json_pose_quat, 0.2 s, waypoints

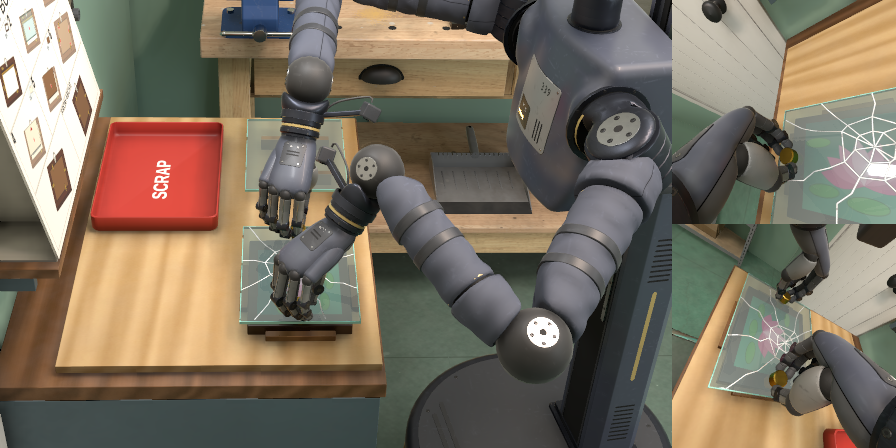R 506 54 69, 0 0 -100, 44 90 0, 16, tips 15 32 124, 21 65 125, 4 62 125, -12 59 122, -28 60 109. L 532 229 69, 1 0 -100, -94 -34 -1, 17, tips 14 -30 124, 21 -63 126, 4 -62 125, -13 -57 122, -28 -59 109. Base. Camera 754 1415 1092, -18 -79 -59, -98 20 3
{"right": {"position": [0.506, 0.054, 0.069], "rotation": [0.000, -0.225, -0.974, 0.002], "gripper": 0.016, "thumb": [0.015, 0.032, 0.124], "index": [0.021, 0.065, 0.125], "middle": [0.004, 0.062, 0.125], "ring": [-0.012, 0.059, 0.122], "little": [-0.028, 0.060, 0.109]}, "left": {"position": [0.532, 0.229, 0.069], "rotation": [0.001, -0.819, 0.574, -0.004], "gripper": 0.017, "thumb": [0.014, -0.030, 0.124], "index": [0.021, -0.063, 0.126], "middle": [0.004, -0.062, 0.125], "ring": [-0.013, -0.057, 0.122], "little": [-0.028, -0.059, 0.109]}, "base": [0.000, 0.000, 0.000]}

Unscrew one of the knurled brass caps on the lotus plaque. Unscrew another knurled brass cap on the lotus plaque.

{"right": {"position": [0.506, 0.055, 0.068], "rotation": [0.001, -0.262, -0.965, 0.000], "gripper": 0.018, "thumb": [0.015, 0.030, 0.124], "index": [0.021, 0.066, 0.125], "middle": [0.004, 0.064, 0.124], "ring": [-0.012, 0.062, 0.122], "little": [-0.028, 0.063, 0.109]}, "left": {"position": [0.532, 0.229, 0.070], "rotation": [0.000, -0.798, 0.603, 0.002], "gripper": 0.019, "thumb": [0.014, -0.029, 0.124], "index": [0.021, -0.065, 0.126], "middle": [0.004, -0.064, 0.125], "ring": [-0.013, -0.060, 0.122], "little": [-0.028, -0.062, 0.109]}}
